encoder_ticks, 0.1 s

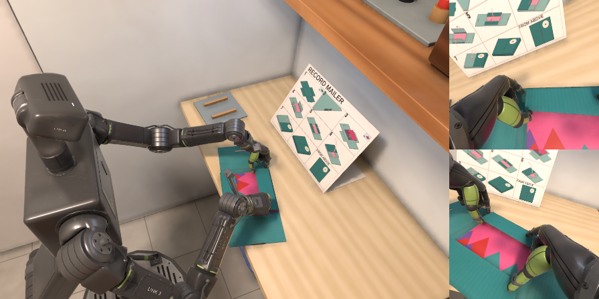R joints 34 19 -38 102 22 -75 56, 539 -53 26, 5 37 -93, 100 -9 2, 77, tips 15 -17 121, 16 106 123, 6 43 74, -10 40 66, -22 39 60. L joints 48 10 -33 74 22 -83 47, 617 93 22, -11 -25 -96, -96 -22 16, 24, tips 15 -25 124, 15 -85 125, 6 -44 74, -10 -40 66, -21 -39 60. Torso joints 423. Base. Camera 226 -638 1062, 22 63 -75, 94 -34 -1
2434,2270,1615,3211,2294,1192,2681,77,15,-17,121,16,106,123,6,43,74,-10,40,66,-22,39,60,2597,2162,1674,2889,2295,1103,2580,24,15,-25,124,15,-85,125,6,-44,74,-10,-40,66,-21,-39,60,423,0,0,2048

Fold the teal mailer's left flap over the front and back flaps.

2434,2269,1615,3208,2295,1193,2681,76,16,-16,121,16,106,124,6,43,74,-10,40,66,-21,39,60,2597,2158,1673,2874,2295,1107,2581,10,18,-35,121,15,-83,125,6,-43,74,-10,-40,66,-21,-39,59,422,0,0,2048
